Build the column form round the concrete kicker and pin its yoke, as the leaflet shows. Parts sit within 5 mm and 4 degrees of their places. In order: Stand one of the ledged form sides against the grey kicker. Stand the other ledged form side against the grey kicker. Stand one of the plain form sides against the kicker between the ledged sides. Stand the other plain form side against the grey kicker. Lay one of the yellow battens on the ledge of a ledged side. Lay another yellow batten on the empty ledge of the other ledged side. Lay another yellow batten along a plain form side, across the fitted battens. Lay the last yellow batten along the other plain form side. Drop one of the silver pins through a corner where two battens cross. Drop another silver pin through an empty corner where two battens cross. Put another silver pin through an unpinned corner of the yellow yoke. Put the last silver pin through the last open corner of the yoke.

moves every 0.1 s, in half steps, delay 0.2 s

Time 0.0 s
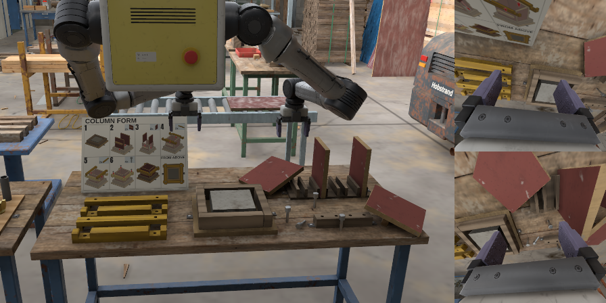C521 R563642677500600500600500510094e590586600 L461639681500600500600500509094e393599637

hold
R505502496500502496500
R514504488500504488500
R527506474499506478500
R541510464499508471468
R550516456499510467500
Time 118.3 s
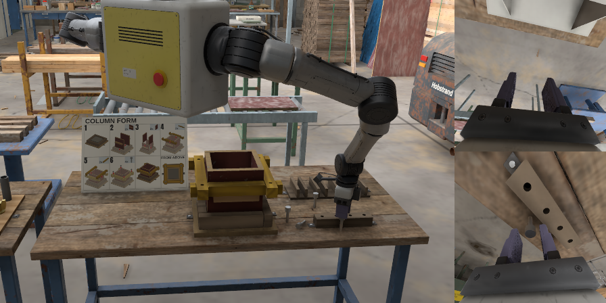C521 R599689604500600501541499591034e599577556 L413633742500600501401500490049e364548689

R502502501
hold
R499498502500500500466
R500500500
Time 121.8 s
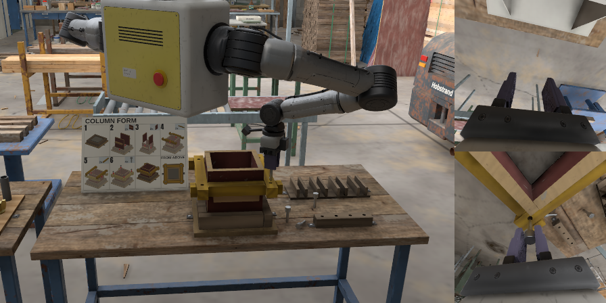C521 R537644604500600500542500591018e600568561 L413633742500600501400501490049e364548689

R499502502
R500506500502500501500
R500510500
R500514500
R500518500
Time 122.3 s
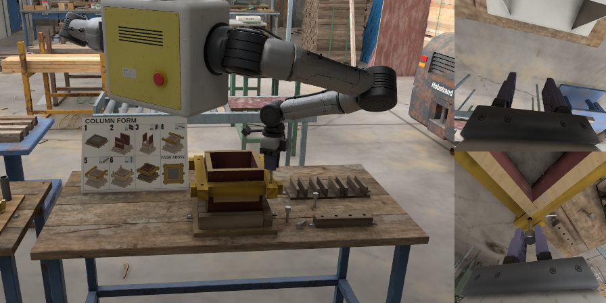C521 R537645604500600501542499591018e600569561 L413633742500600501401501490049e364548689

R500522500
R500526500e496508507
R500530500
R502530501
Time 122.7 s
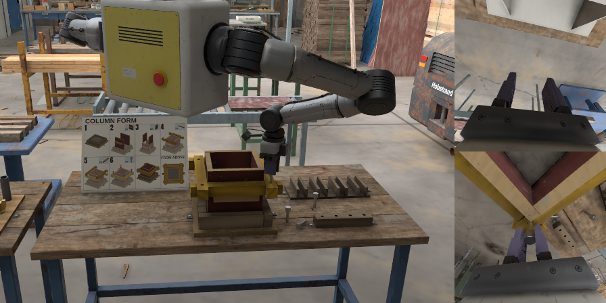C521 R537650604500600501542499591018e599571561 L413633742500600501401501490049e364548689

R500530500
R500524500
R500516500
hold
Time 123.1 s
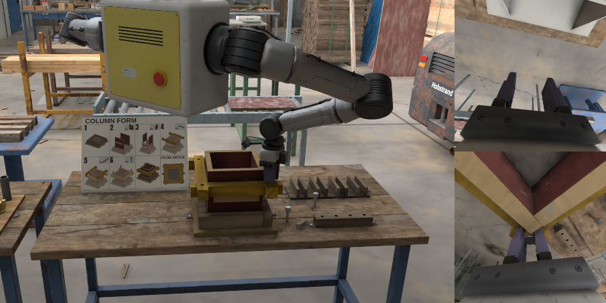C521 R537657604500600501542499591018e598574562 L413633742500600501401500490049e364548689

R500502500
hold
hold
R500500500500500500516
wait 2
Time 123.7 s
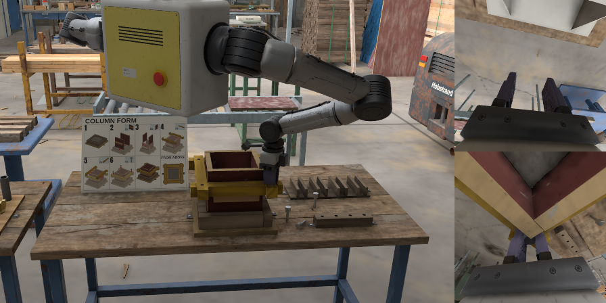C521 R537657604500600501542499591018e598575562 L413633742500600501401501490049e364548689

hold
hold
hold
hold
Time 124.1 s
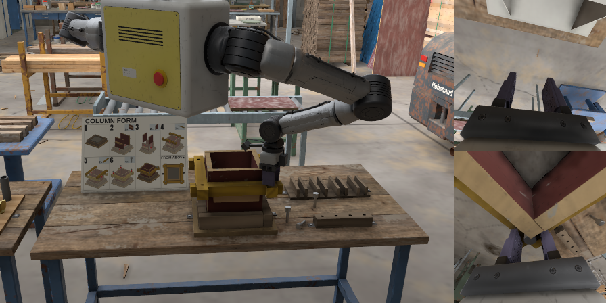C521 R537657604500600501542499591034e598575562 L413633742500600501401501490049e364548689

hold
R500480500
R505462503500498500500
R529464518500490500500
R551480536500482500500
R569496556500474500500
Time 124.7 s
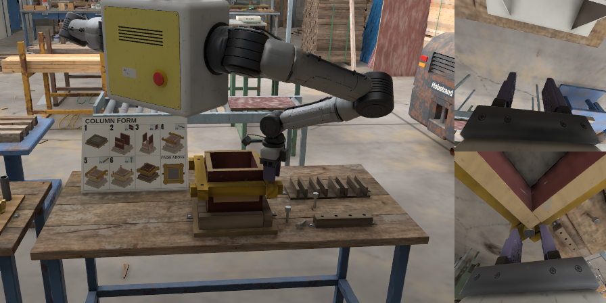C521 R540652605500600501538499592034e600570561 L413633742500600501401501490049e364548689

R578512568499470502500
R574526575500470500500e496480537
R568538577500472500500
R563550573498474499500
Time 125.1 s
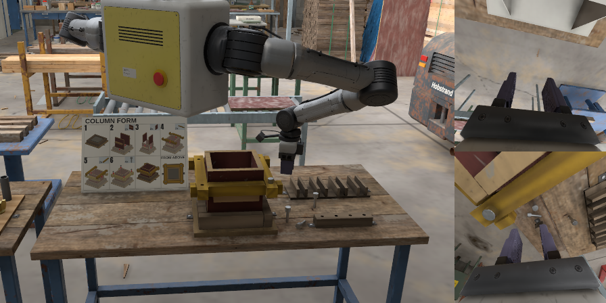C521 R555654619499600501519500598034e600564566 L413634742500600501401501490049e364548689

R563558569500478500500
R561564565501480498500
R562568559501484498500
R561570554500486500500
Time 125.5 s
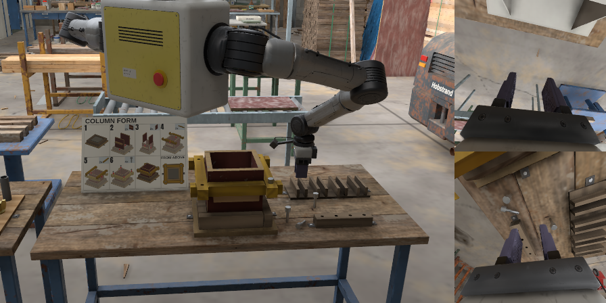C521 R569666635499600500501500600034e596569576 L413633742500600501401500490049e364548689

R561566546500488500500
R549552535501490498500
R532534520501492498500
R516518508
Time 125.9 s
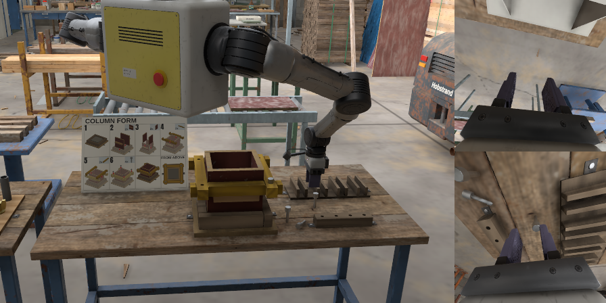C521 R582679645499600500492500600034e588579584 L413633742500600501401500490049e364548689

hold
hold
hold
R502518501e489508510
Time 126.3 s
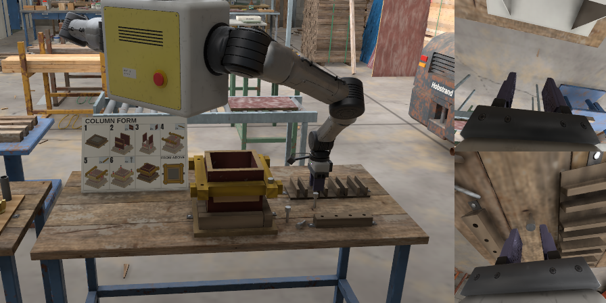C521 R584682646500600500490500600034e586581585 L413633742500600501400501490049e364548689

R501538503
R497544501
R497538501
R500520500
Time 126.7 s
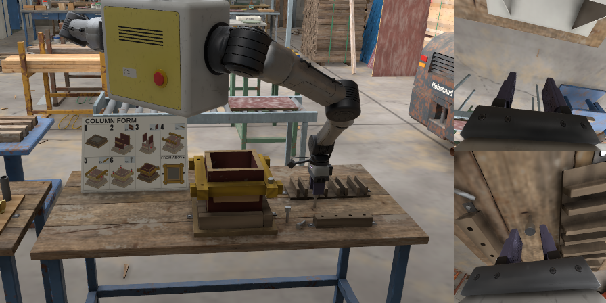C521 R584688646500600500491500600034e583586587 L413633742500600501401500490049e364548689

R500506500
hold
R501500498500500500466
R500500500
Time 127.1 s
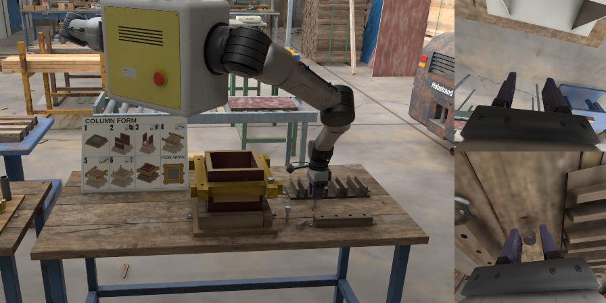C521 R584690646500600500491500600034e581588587 L413633742500600501401501490049e364548689

hold
hold
hold
hold
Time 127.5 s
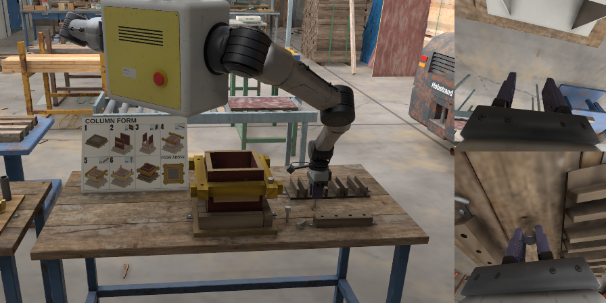C521 R584690646500600500490500600019e581588587 L413633742500600501401501490049e364548689

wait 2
R492480502
R484458504500498500500
R469434512500496500500
R451420515500494500500e529440506
